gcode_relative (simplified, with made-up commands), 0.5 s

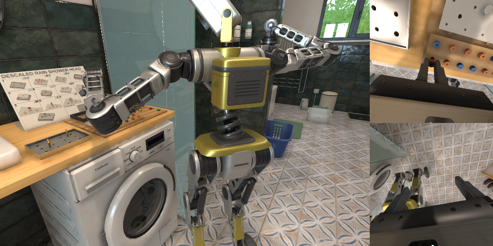R 241 -329 1130, 0 0 -100, 0 -100 0, 110. L 185 511 943, 0 0 -100, 66 -75 0, 14. Base. Camera -689 356 1257, 90 -23 -37, -25 -97 -2

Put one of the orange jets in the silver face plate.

T2 G91 G1 X-13.9 Y88.7 Z33.2 A0.0 B0.0 C0.0 S0.2
